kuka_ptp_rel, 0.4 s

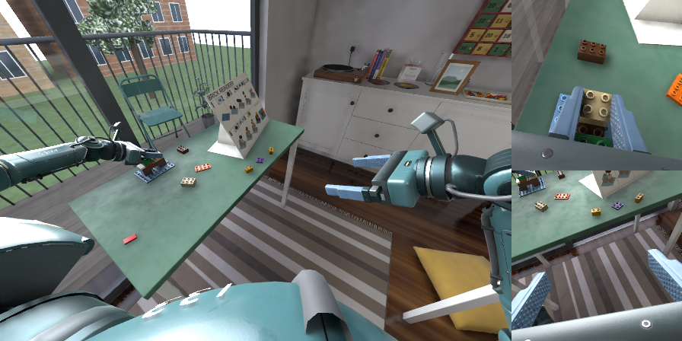R joints 34 32 -15 132 -113 87 -3, 425 -94 227, 45 69 -56, 85 -52 5, 110. L joints 66 80 -87 65 -27 33 -74, 543 574 67, 78 -26 -58, -31 -95 0, 30. Torso joints 287. Base. Camera 110 23 483, 72 21 -67, 28 -96 0

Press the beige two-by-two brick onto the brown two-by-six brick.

R: PTP_REL {A1 -0.07, A2 0.02, A3 0.02, A4 0.02, A5 -0.01, A6 -0.04, A7 -0.03}
L: PTP_REL {A1 -0.28, A2 -0.04, A3 0.23, A4 -0.14, A5 0.71, A6 0.01, A7 -0.64}
L: GRIP(45.2)
